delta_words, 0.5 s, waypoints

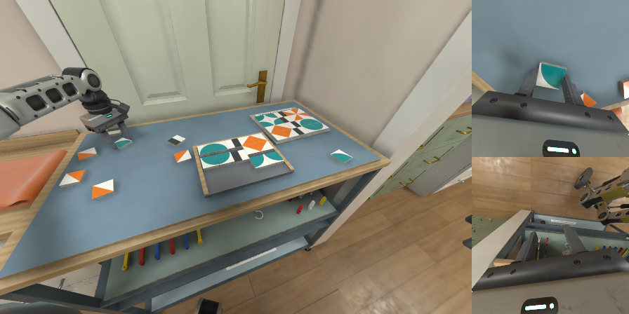R 406 269 111, -1 100 0, -77 -1 -64, 52. L -418 340 462, 0 100 1, -39 1 -92, 47. Base. Head 10 42. Camera 367, 0 67 74, 100 0 0

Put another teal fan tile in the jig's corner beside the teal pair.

L right 6 up 28 near 1 tipaway 0 close 10 B500500500
